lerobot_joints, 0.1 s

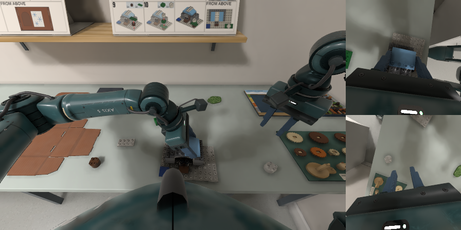R joints 108 71 -97 125 -81 95 -76, 356 -290 157, 1 -1 -100, 78 63 0, 35. L joints 75 24 -82 117 -100 68 -5, 340 -62 85, -3 -49 -87, -100 8 -1, 63. Torso joints 310. Base. Head 0 46. Camera 109 0 459, 70 0 -72, 0 -100 0
{"right_j1.pos": 107.7, "right_j2.pos": 71.5, "right_j3.pos": -97.4, "right_j4.pos": 125.1, "right_j5.pos": -80.7, "right_j6.pos": 94.8, "right_j7.pos": -75.6, "right_grip.pos": 32, "left_j1.pos": 74.7, "left_j2.pos": 24.3, "left_j3.pos": -82.1, "left_j4.pos": 116.6, "left_j5.pos": -99.9, "left_j6.pos": 67.8, "left_j7.pos": -4.6, "left_grip.pos": 57, "t1.pos": 309.6, "forward.pos": 0.0, "left.pos": 0.0, "turn_left.pos": 0.0, "pan.pos": 0.0, "tilt.pos": 45.8}

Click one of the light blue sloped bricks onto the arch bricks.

{"right_j1.pos": 107.7, "right_j2.pos": 71.4, "right_j3.pos": -97.4, "right_j4.pos": 124.9, "right_j5.pos": -80.7, "right_j6.pos": 94.8, "right_j7.pos": -75.8, "right_grip.pos": 32, "left_j1.pos": 73.7, "left_j2.pos": 24.2, "left_j3.pos": -83.1, "left_j4.pos": 115.9, "left_j5.pos": -101.1, "left_j6.pos": 67.2, "left_j7.pos": -5.0, "left_grip.pos": 48, "t1.pos": 309.1, "forward.pos": -0.1, "left.pos": -0.1, "turn_left.pos": 0.0, "pan.pos": -0.1, "tilt.pos": 45.8}
